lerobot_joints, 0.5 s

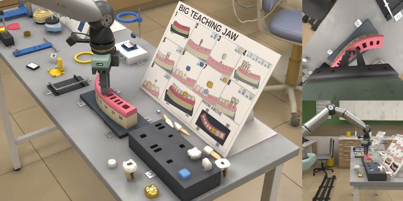R joints -25 44 -22 83 18 57 37, 628 112 87, 0 0 -100, 62 78 0, 21. Torso joints 535. Camera 112 -910 809, 46 69 -56, 83 -55 0
{"j1.pos": -24.9, "j2.pos": 43.6, "j3.pos": -22.1, "j4.pos": 82.9, "j5.pos": 18.1, "j6.pos": 57.1, "j7.pos": 36.8, "grip.pos": 19, "t1.pos": 534.6}

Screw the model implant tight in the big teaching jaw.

{"j1.pos": -19.2, "j2.pos": 42.4, "j3.pos": -12.9, "j4.pos": 82.8, "j5.pos": 10.5, "j6.pos": 56.0, "j7.pos": 3.7, "grip.pos": 19, "t1.pos": 534.7}
